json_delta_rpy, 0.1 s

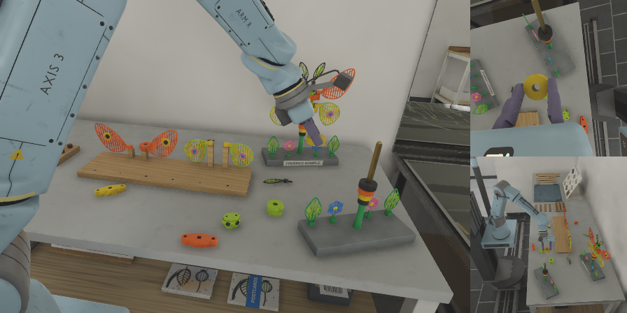R 451 -396 230, 2 -56 -82, -100 -4 0, 39. Base. Camera -126 -317 464, 88 13 -45, 16 -99 4

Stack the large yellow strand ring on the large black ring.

{"arm": {"position": {"x": -3.6, "y": -24.4, "z": 11.2}, "grip": 0.52}}
